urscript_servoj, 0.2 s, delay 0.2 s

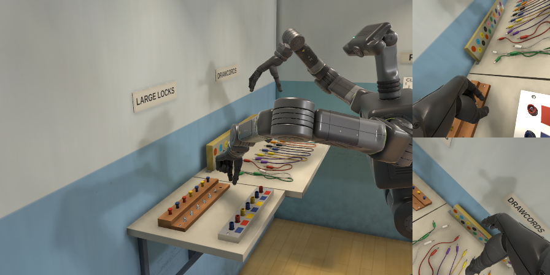R joints 119 60 -63 106 -96 102 -137, 480 -294 324, 0 0 -100, 100 0 0, 96, tips 15 -12 123, 21 106 124, 4 106 125, -13 107 122, -28 104 102. L joints 123 34 -123 101 96 -29 13, 547 64 64, 4 -3 -100, -61 79 -5, 6, tips 15 -32 125, 15 -62 126, 6 -43 74, -10 -40 66, -22 -39 59. Torso joints 176. Base. Camera 266 1295 583, 28 -92 -28, -96 -28 -4
servoj([2.0684, 1.0401, -1.1059, 1.8469, -1.6814, 1.7881, -2.3850]) # right
rq_move(0) # right
set_thumb([0.015, -0.012, 0.123]) # right
set_index([0.021, 0.106, 0.124]) # right
set_middle([0.004, 0.106, 0.125]) # right
set_ring([-0.013, 0.107, 0.122]) # right
set_little([-0.028, 0.104, 0.102]) # right
servoj([2.1383, 0.5994, -2.1435, 1.7683, 1.6772, -0.5009, 0.2225]) # left
rq_move(239) # left
set_thumb([0.015, -0.032, 0.125]) # left
set_index([0.015, -0.062, 0.126]) # left
set_middle([0.006, -0.043, 0.074]) # left
set_ring([-0.010, -0.040, 0.066]) # left
set_little([-0.022, -0.039, 0.059]) # left
set_torso([0.176])
set_base([0.000, 0.000, 0.0000])

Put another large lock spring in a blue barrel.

servoj([2.0628, 1.0436, -1.1074, 1.8523, -1.6817, 1.7841, -2.3829]) # right
servoj([1.9795, 0.5115, -2.0384, 1.4464, 1.8975, -0.6122, -0.1111]) # left
rq_move(240) # left
set_thumb([0.015, -0.031, 0.125]) # left
set_middle([0.006, -0.043, 0.073]) # left
set_little([-0.021, -0.039, 0.059]) # left
set_torso([0.178])
set_base([0.000, 0.000, -0.0001])
